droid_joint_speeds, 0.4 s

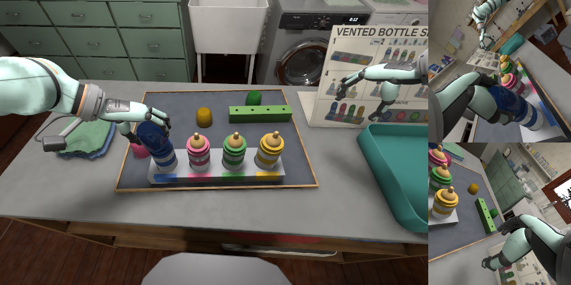R joints 63 95 -39 119 118 -70 29, 469 -281 214, 0 0 -100, 82 57 0, 63, tips 12 2 104, 18 77 105, 3 77 105. L joints 87 94 -77 133 128 -37 -16, 394 160 172, 6 -20 -98, -33 92 -21, 50, tips 12 -8 104, 17 -69 105, 3 -70 105. Torso joints 218. Base. Head 3 45. Camera 153 5 491, 59 4 -81, 6 -100 -1

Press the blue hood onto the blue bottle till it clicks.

[0.00, 0.00, 0.00, 0.00, 0.00, 0.00, 0.00, 0.22, 0.000, 0.000, 0.000, 0.000, 0.000, 0.000, 0.000, 0.000, 0.000, -0.06, -0.02, -0.03, 0.02, -0.11, 0.13, -0.03, 0.56, 0.000, 0.000, 0.000, 0.000, 0.000, 0.000, 0.000, 0.000, 0.000, 0.000, 0.000, 0.000, 0.000, 0.00, 0.00]
